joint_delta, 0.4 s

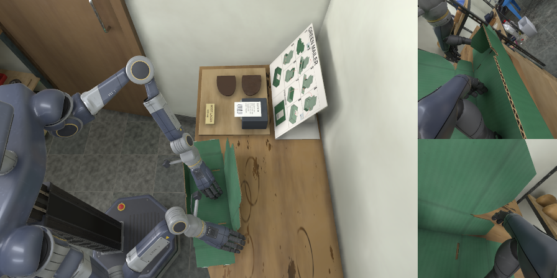R joints 31 28 -59 95 -11 -79 56, 550 -162 898, 16 0 -99, 91 -40 14, 96, tips 11 -37 105, 21 123 113, 4 124 114, -13 124 110, -29 120 90. L joints 22 95 -136 87 59 -1 12, 519 40 876, 35 2 -94, -16 99 -4, 87, tips 10 7 123, 18 -94 126, 4 -96 125, -12 -97 122, -28 -97 106. Torso joints 624. Base. Camera 564 -340 2022, -2 46 -89, 99 -11 -8

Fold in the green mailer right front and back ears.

R495503502494501500504500t502499499i500499500m500499500r500500500l500500501 L487485478475501518500496t504495501i503498500m500500500r500500500l501500500 T499 B500500500
